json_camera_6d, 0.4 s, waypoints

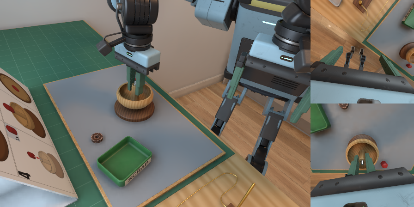R -54 -42 593, -9 78 62, -75 -47 47, 19. L 210 -1 430, -9 77 63, -86 -38 35, 110. Base. Camera 426, 9 -77 -63
{"right": {"position": [-0.054, -0.042, 0.593], "rotation": [-0.655, 0.425, -0.625, -0.750, -0.466, 0.469], "gripper": 0.019}, "left": {"position": [0.210, -0.001, 0.430], "rotation": [-0.506, 0.507, -0.698, -0.858, -0.379, 0.347], "gripper": 0.110}, "base": [0.000, 0.000, 0.000]}

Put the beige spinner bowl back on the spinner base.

{"right": {"position": [-0.054, -0.041, 0.594], "rotation": [-0.654, 0.424, -0.626, -0.751, -0.465, 0.470], "gripper": 0.044}, "left": {"position": [0.210, -0.001, 0.430], "rotation": [-0.506, 0.507, -0.698, -0.858, -0.379, 0.347], "gripper": 0.110}, "base": [0.000, 0.000, 0.000]}
